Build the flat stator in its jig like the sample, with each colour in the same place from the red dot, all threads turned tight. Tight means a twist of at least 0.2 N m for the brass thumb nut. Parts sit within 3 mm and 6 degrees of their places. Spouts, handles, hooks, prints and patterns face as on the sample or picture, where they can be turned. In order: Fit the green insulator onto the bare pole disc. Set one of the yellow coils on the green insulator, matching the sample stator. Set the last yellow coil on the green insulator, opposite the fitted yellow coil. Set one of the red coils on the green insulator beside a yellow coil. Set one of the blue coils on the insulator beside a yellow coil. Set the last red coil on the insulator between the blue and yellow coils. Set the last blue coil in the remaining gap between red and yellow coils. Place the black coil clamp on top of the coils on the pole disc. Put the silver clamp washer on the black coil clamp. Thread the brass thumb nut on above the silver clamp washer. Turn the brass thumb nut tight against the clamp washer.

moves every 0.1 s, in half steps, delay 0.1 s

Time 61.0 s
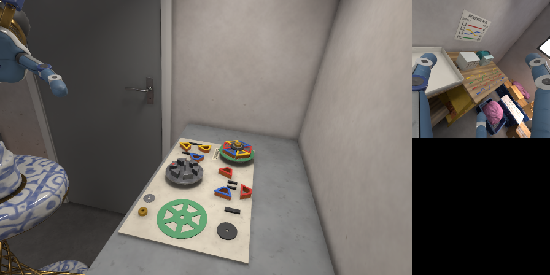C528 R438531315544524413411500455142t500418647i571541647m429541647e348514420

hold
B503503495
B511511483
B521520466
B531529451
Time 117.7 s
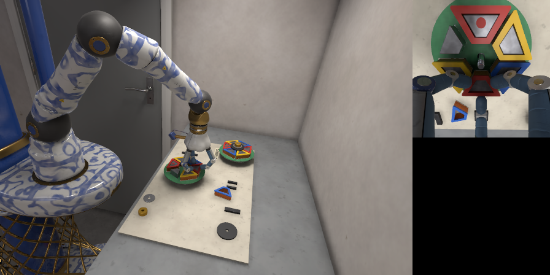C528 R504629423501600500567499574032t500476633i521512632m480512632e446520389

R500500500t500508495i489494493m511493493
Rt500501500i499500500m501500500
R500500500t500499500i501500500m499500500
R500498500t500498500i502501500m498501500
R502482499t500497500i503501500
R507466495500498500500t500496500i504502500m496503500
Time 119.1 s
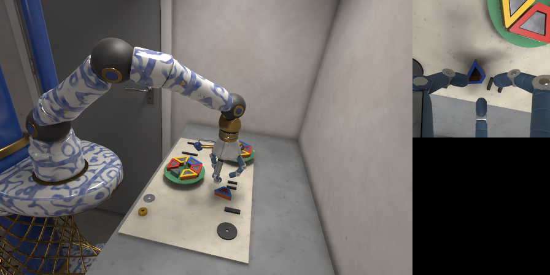C528 R529627404500600502543498590042t500471633i525514632m475515633e457534379

R507540495
R502524499
hold
R498502501500498500500
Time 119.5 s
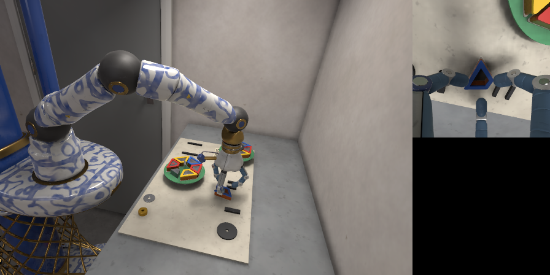C528 R531633403501600502543498590042t500471633i525514632m475515633e460538378

hold
hold
R500510500
R500522500
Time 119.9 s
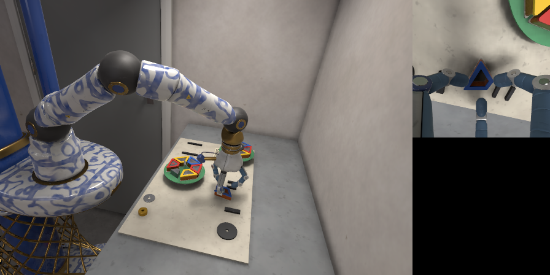C528 R530633403501600502542498591042t500471633i525514632m475515633e460538378

R502522499
R502516499499502498500
hold
hold
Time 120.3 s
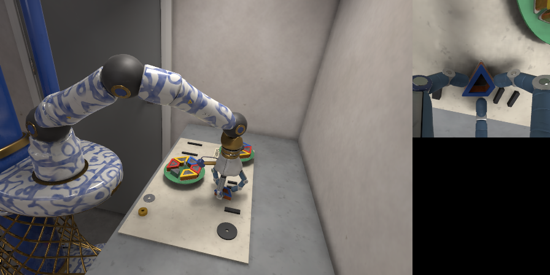C528 R531637403501600501542498591042t500471633i525514632m475515633e461539378

hold
Rt500507500i495498500m504497500
Ri491495500
Ri496498500m504497500
Rt500499500i501500500m504497500
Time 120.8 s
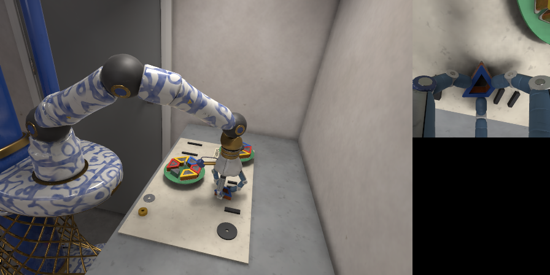C528 R531637403501600501542498591033t500476633i521512633m478513633e461539378

Rt500502498i496497497m505497497
Ri495496497
R498494501t500503498i494497497
R498480501i495497498
R494458502t500504498i494497498m504498498
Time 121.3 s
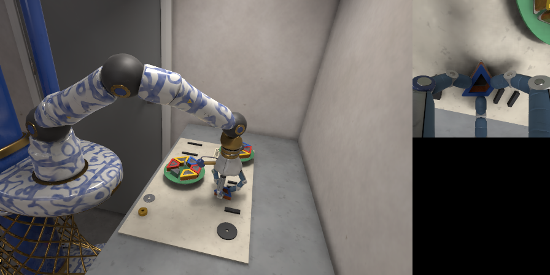C528 R530636403501600501542498591032t500476633i521512632m479511632e460538378

R486436503500502500500i494496497m505498497
R470428510500506500500t500505497i493496496m506497497
R445432518501512502500i492495495m507497496
R426450524501516502500t500506497
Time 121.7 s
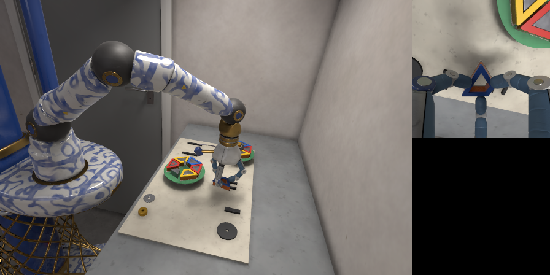C528 R527625404502600501544498590032t500476633i521512633m479511632e455532379

R414472528500518500500i491494495m508496496
R408490529501518502500t500507496i490494494m509495495
R404496530501518502500i489493494m510495495e440454516
R406498530501518502500t500508496i489493493m510495494
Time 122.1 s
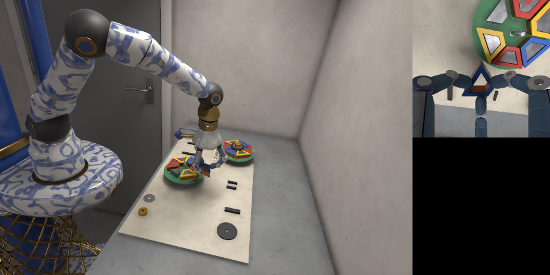C528 R507618411502600501557498582032t500476633i521512633m479511632e438516383

R408500529501518502500t500509495i488492492m511494493
R424508526501516502500
R451522518501510502500t500510495i486492491m512493493
R475528508t500510494i486491490m513493492
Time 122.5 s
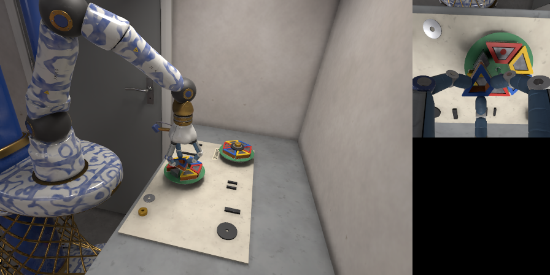C528 R491619416502600501565498576032t500476633i521512633m479511632e429510388

R490522502501502502500
R496512502t500511493i485490489m515492490
hold
Rt500512493i483489488m516491490
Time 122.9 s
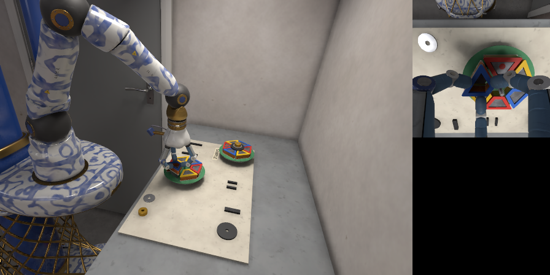C528 R487624417501600501567499574032t500476633i521512633m479511632e430510388

hold
Rt500514492i482489487m517491489
R502502499i481488486m518490488
R504504498
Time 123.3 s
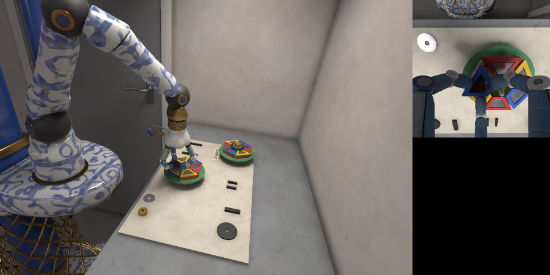C528 R487624417501600501567499574032t500476633i521512633m479511632e430510388

R504504498501500502500t500515491i480487485m519490487
R500506500t500516490i480487484m519489486
R500510500
R500516500
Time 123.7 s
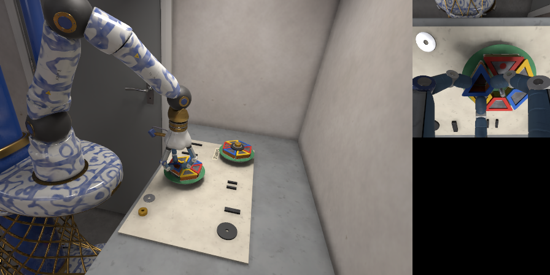C528 R488625417500600502567499574032t500476633i521512633m479511632e432511388

R500518500
R500514500
R500508500
hold
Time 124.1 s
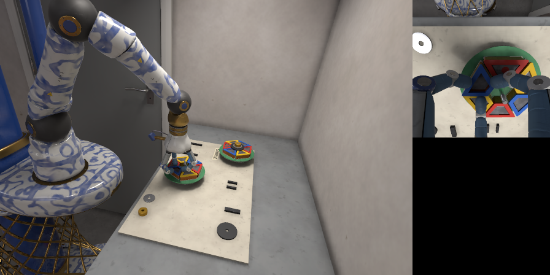C528 R488628417500600502567499574032t500476633i521512633m479511632e434512387

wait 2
R499502498t500508496i489493493m510494494
Rt500500499i499500500m501500500
Rt500499500i501500500m499500500
R500498500t500498500i502501500m498501500
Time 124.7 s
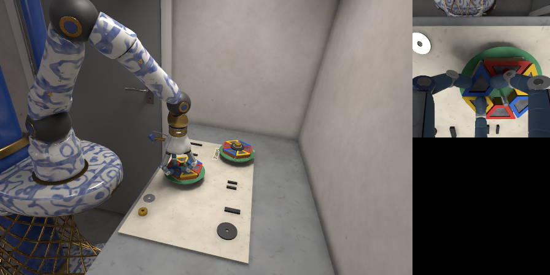C528 R488629417500600502567499574032t500476633i521512633m480511633e434512387

R500486500t500497500i502501500m497501500
R503470497500498500500t500495500i504503500m496503500
R516454481500492500500t500495500i505503500m495503500
R530450462500486500500m496503500
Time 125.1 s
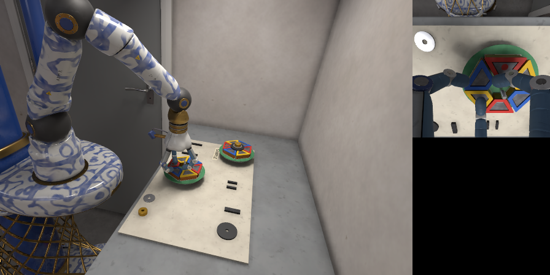C528 R488625416500600501566499575039t500471633i524513633m476513633e432511387

R546468442500478500500
R557490429500472500500
R562500423500468500500
R562502423499468498500
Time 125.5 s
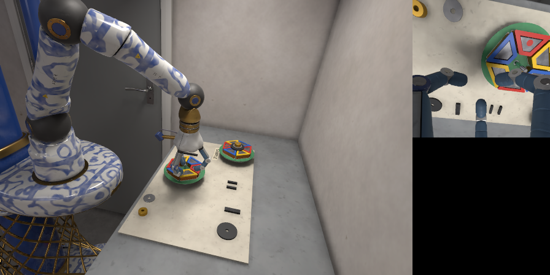C528 R499619403500600502552499585046t500469633i527515633m473515633e433513382

R562500423499470498500e531540449
R563500422499470498500
R563502420499470498500
R562502425497470499500
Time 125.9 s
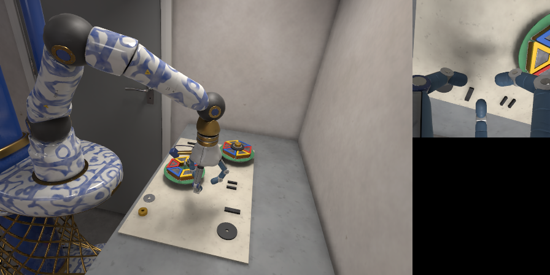C528 R513619386500600502531498595046t500469633i527515633m473515633e439522371

R562506425497470499500
R560514426499470498500
R552536436499474498500
R541554451499480498500
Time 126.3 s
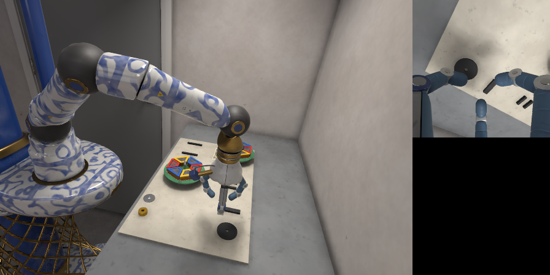C528 R526621370500600502509498600046t500469633i527515633m473515633e447533363

R524558475497488497500
R511552489
R504536498499498498500
R501520502
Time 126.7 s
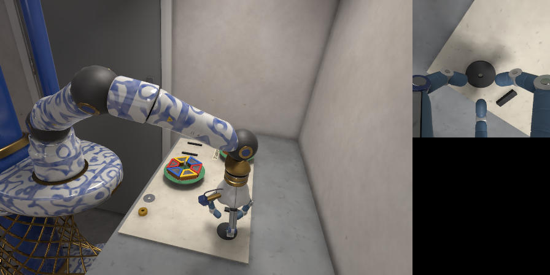C528 R530633364501600501501499600046t500469633i527515633m473515633e453543360

R500508500
hold
hold
hold
R500508500t500496504i505503505m495503505
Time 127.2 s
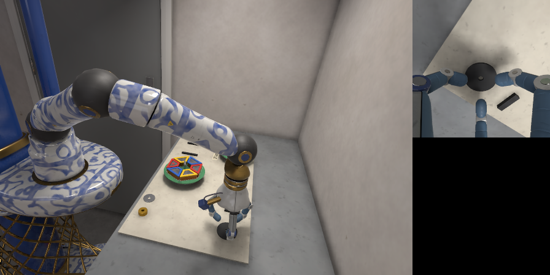C528 R530634364501600502501498600046t500469633i527515633m473515633e454544360

R500516500
R500522500t500496503
R500524500i501501501
R500520500
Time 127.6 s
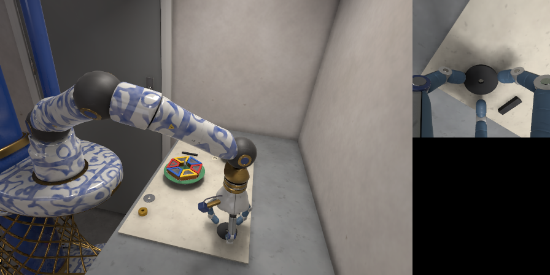C528 R530637364501600502501498600056t500465637i531518638m469518637e454545359

R500514500
hold
Rt500500501
R500506500498500501500t500499501
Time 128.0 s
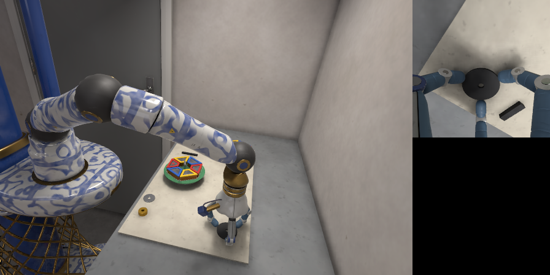C528 R530640364501600502501498600056t500464637i532518637m468518637e455546359

Rt500499502m500500501
Rt500501499i497498497m503498497
Rt500505496i495497496m505497496
Rt500504496
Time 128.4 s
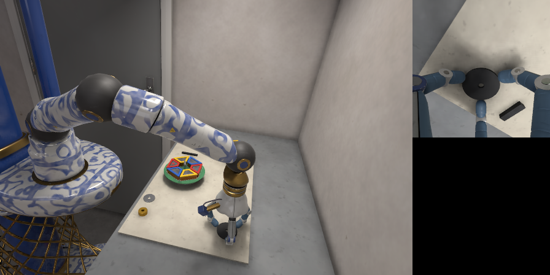C528 R530640364501600501501499600055t500465637i531518637m469518637e455546360

Rt500503498i499500500m501500500
Rt500502501i495497499m506497499
hold
hold
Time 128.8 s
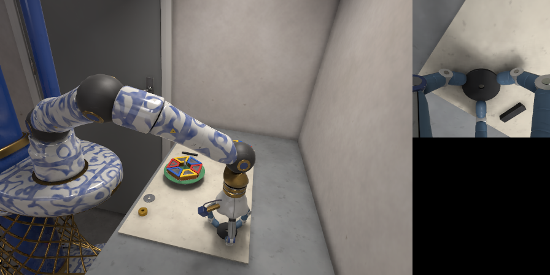C528 R530640364501600501501499600051t500467634i529517634m471517634e455546360

R500498500i495498499
R500492500m504498499
R500482500
R498470501
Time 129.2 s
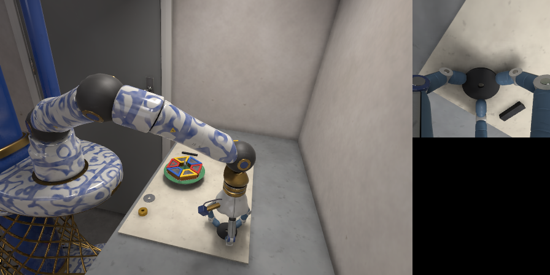C528 R530640364501600501501499600049t500467636i528516635m472516635e455546360

R496448506t500504499i495498498m504497498e485478500
R490430517i495497498m505497498
R478426537t500505498i494497497m506496497
R467434557t500506498i493496497m507495497
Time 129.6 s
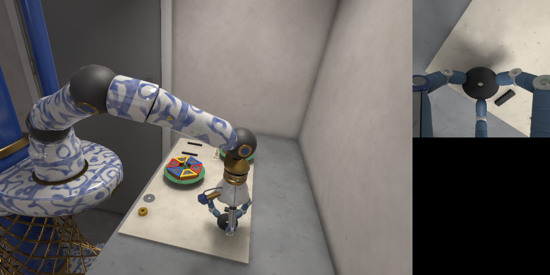C528 R529629366501600501501499600049t500467636i527516635m472516635e452541360

R457456574t500507497
R449478581i492495496m508494496
R449492586503500501500t500508497i491494496m509494496
R449498588t500509496i490494495m510493495
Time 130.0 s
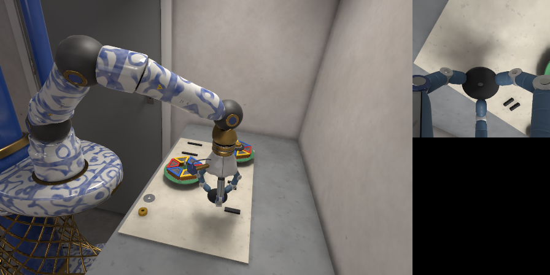C528 R520619381501600500501500600048t500467636i527516635m473516635e445529366

R447498588
R447498588t500510495i488493494m511492494
R447498587e484474530
R449498586t500512495i487492494m513491494e486478529
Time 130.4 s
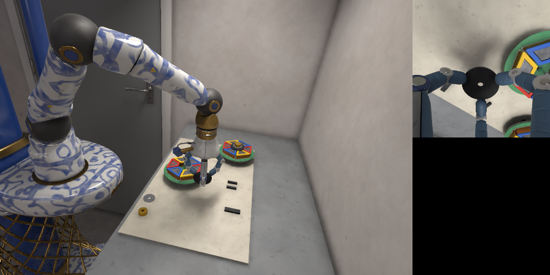C528 R509619400501600501501499600048t500467636i527516634m473516634e440521374

R450498585i486492493m513491493
R453498582t500513494i485491492m514490492
R460502566
R471504546t500514493i484490491m516489491
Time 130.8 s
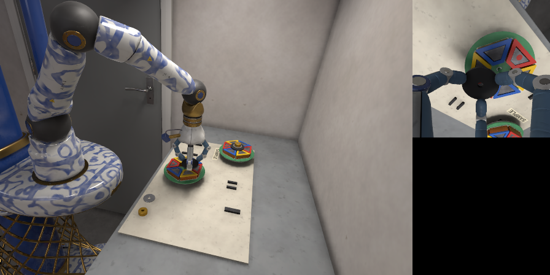C528 R498619418501600501501499600048t500467636i527515635m473516635e438516381

R486508525
R495512509t500516492i483489490m517488490
hold
R500502500
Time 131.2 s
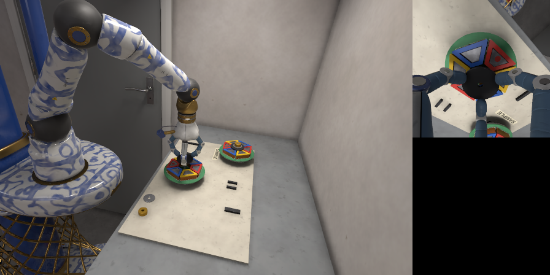C528 R494621425500600501501499600048t500467636i528515634m473516635e438515384

hold
hold
R502504499494500500500
R503506501490500502500
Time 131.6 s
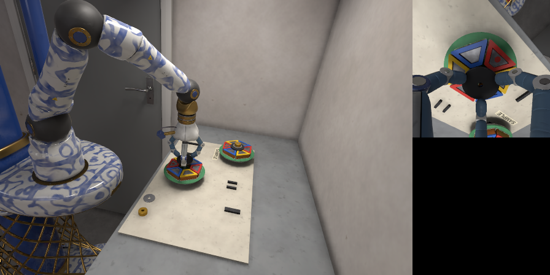C528 R494621425500600501501499600048t500467636i528515634m473516635e438515384

R503510503492500501500
R501512502
R500514500
R499518498
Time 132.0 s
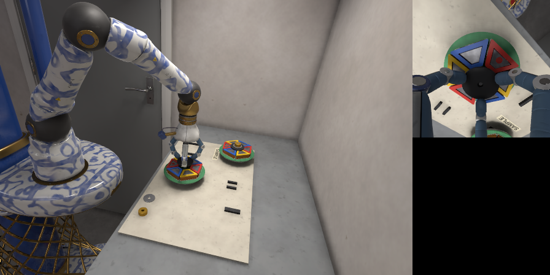C528 R494624425499600496501504600048t500467636i528515634m472515635e441516386

R500518500
R500516500
hold
hold
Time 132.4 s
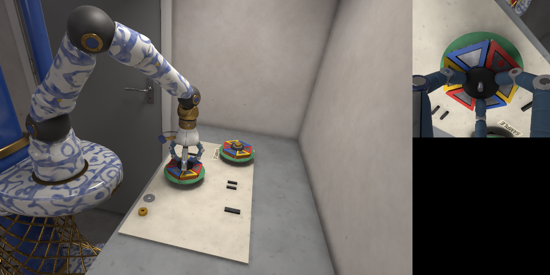C528 R494627425500600496501504600048t500467636i528515634m472515634e443518386

hold
Rt500509496i491494496m509494496
R500498500t500499500i499500500m501500500
R500492500i501500501m499500501
R500486500t500498503i502501503m498501503
R500476500t500498503i503501504m497501504
